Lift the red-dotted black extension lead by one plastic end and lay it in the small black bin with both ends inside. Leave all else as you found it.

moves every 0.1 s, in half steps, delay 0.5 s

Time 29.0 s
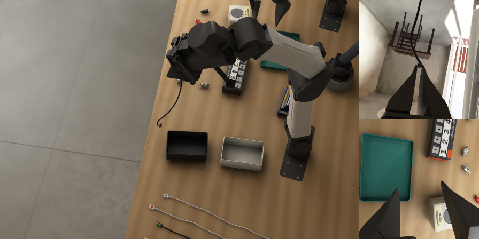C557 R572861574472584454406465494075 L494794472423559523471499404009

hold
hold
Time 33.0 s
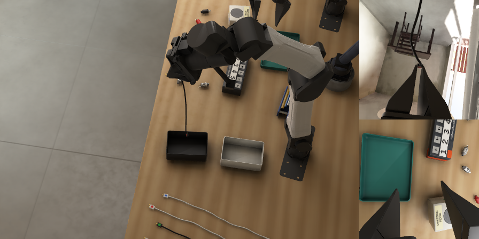C557 R572861574472584454406465494075 L494794472423559523471499404009

hold
hold
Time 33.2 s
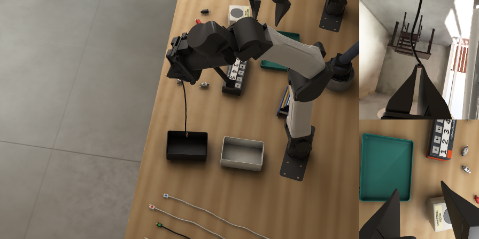C557 R572861574472584454406465494075 L494794472423559523471499404009

hold
L491502505
L488506512499500502500
L485512517
L484512519501500503500
L483514518501500503500
L482518516501498503500
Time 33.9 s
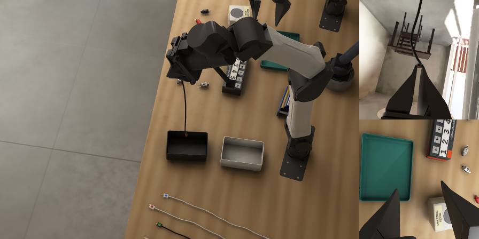C557 R572861574472584454406465494075 L494794472423559523471499404009

L483524512500498500500
L486530507500496500500
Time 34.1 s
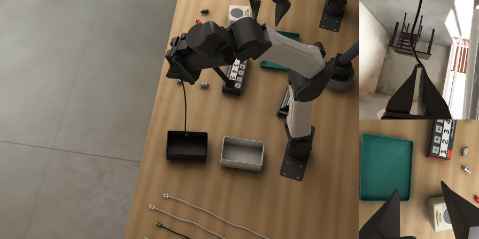C557 R572861574472584454406465494075 L493796473423560523470499405009

L488540501499494497500
L492548498499494497500
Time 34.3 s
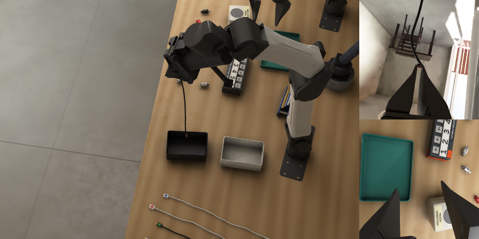C557 R572861574472584454406465494075 L493797475424560524469500405009

L499558497497494496500
L509562495499494497500
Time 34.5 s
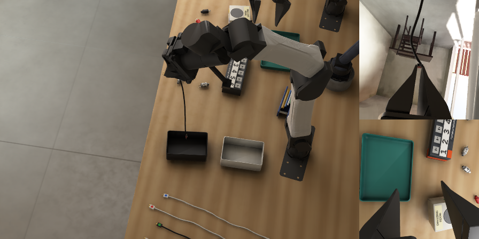C557 R572861574472584454406465494075 L492799476425561525469500405009

L529558489498492499500
L547550485
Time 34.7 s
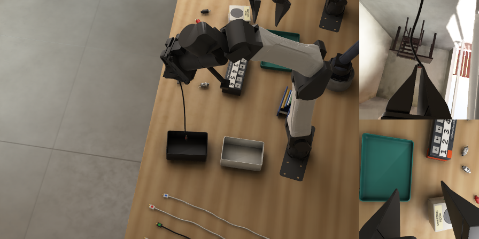C557 R572861574472584454406465494075 L492803477426563525469501405009

L562540481
L572534479500494509500
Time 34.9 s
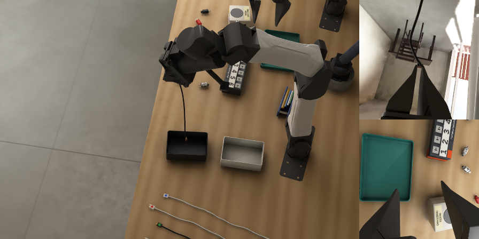C557 R572861574472584454406465494075 L492809477428565524470501405009

L575532476501496512500
L575534476
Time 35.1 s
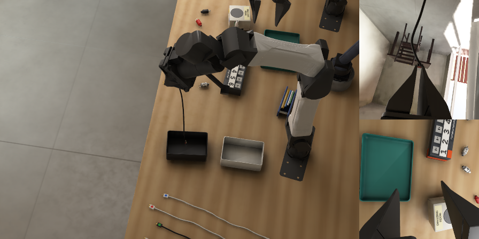C557 R572861574472584454406465494075 L494813477429567523470502404009

L570538469501500512500
L561542460500500509500
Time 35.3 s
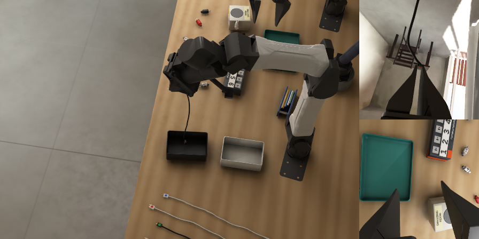C557 R572861574472584454406465494075 L499818476430568522472502404009

L544548448498500508500
L525550437495500506500
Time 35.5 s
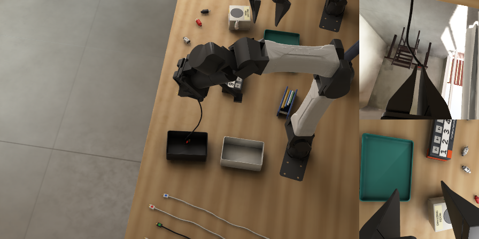C557 R572861574472584454406465494075 L505821474429568520475502403009

L505552427495500506500
L490550422493500506500
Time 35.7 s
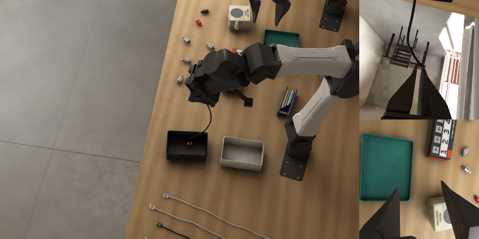C557 R572861574472584454406465494075 L512824471428566519477502403009

L474550424493502506500
L461552428494504504500
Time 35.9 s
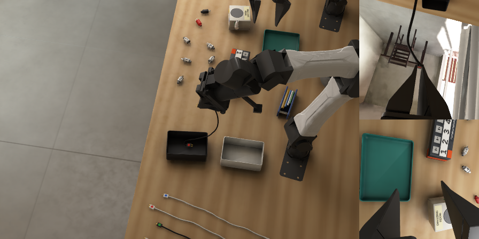C557 R572861574472584454406465494075 L517828468427566517479502402009

L446554437
L430554447496508503500
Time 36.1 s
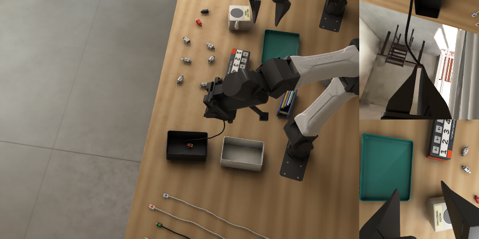C557 R572861574472584454406465494075 L520833463427566515482502402009

L417552461496510503500
L406548474496510503500
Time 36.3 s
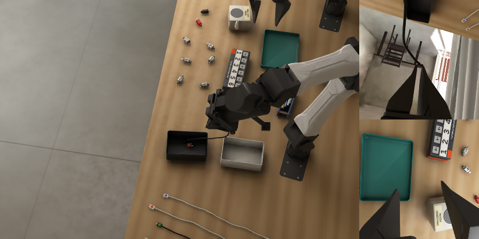C557 R572861574472584454406465494075 L520837456427567513484502401009

L399542484
L398540487495506506500
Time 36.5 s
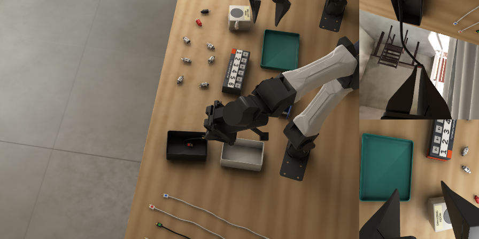C557 R572861574472584454406465494075 L519842451428568512485502401009

L397540489494502504500
L398542492494496504500
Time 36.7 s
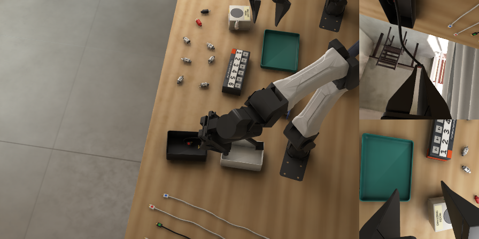C557 R572861574472584454406465494075 L515847448429569513484502401009

L400540502495494502500
L405540513495492502500
